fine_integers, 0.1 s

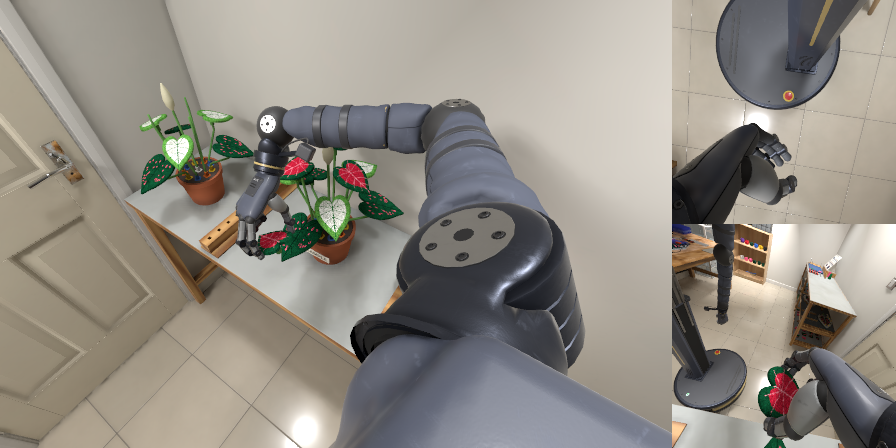R 427 -334 1121, -32 3 -95, 19 98 -4, 68, tips 16 6 124, 24 89 125, 6 89 125, -10 43 57, -22 42 52. L -96 308 594, -61 52 -59, -40 44 80, 21, tips 15 -29 124, 21 -64 125, 4 -65 125, -12 -65 122, -28 -67 109. Base. Head -56 49. Camera 94 -65 1636, 37 -55 -75, -83 -56 0
42680,-33413,112114,-2715,-28033,68,6828,1554,565,12418,2359,8886,12512,617,8900,12511,-1006,4259,5714,-2186,4150,5179,-9563,30842,59358,9581,-22971,-11217,2083,1486,-2862,12439,2093,-6437,12543,414,-6452,12505,-1241,-6514,12168,-2769,-6729,10926,0,0,0,-9775,8489

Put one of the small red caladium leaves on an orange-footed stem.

46829,-34041,115797,-5631,-27672,-495,5342,1600,1372,12415,2304,8437,12525,626,8466,12486,-1015,4281,5709,-2124,4070,5247,-9602,30829,59364,9581,-22973,-11214,2091,1483,-2865,12488,2090,-6446,12543,415,-6482,12572,-1243,-6509,12171,-2764,-6743,10917,-5,0,0,-9768,8486
